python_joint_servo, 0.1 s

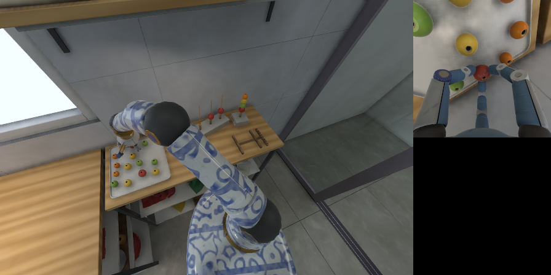R joints -49 47 1 82 -6 31 9, 475 483 41, 26 25 -93, 66 66 36, 28, tips 0 -22 146, 19 11 146, -19 11 147. Torso joints 483. Base. Camera 13 144 697, 58 -6 -81, -10 -99 0
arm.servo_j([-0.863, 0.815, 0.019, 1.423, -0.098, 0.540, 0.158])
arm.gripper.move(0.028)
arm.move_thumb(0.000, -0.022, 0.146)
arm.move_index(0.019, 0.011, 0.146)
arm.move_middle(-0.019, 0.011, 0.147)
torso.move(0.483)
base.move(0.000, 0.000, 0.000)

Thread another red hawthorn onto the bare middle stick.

arm.servo_j([-0.821, 0.736, 0.043, 1.449, -0.094, 0.596, 0.109])
arm.gripper.move(0.013)
arm.move_thumb(0.000, -0.015, 0.143)
arm.move_index(0.010, 0.005, 0.142)
arm.move_middle(-0.009, 0.005, 0.142)
